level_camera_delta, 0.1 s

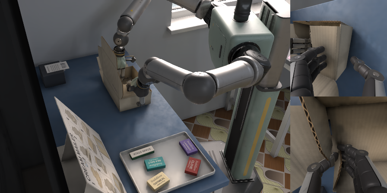R -145 994 1389, -17 98 -7, 41 1 -91, 0, tips 0 -7 143, 23 5 146, 0 7 147, -23 1 145. L -30 940 1186, -21 84 50, 34 54 -76, 60, tips 0 40 145, 23 -43 146, 0 -38 146, -23 -37 146. Base. Camera 1820, 1 62 78, 100 -1 0

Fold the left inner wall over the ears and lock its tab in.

R501506502500500499500t500526484i500488494m500476486r500493497 L497510505477500490496t500498500i500504500m500502500r500501500 B500500500
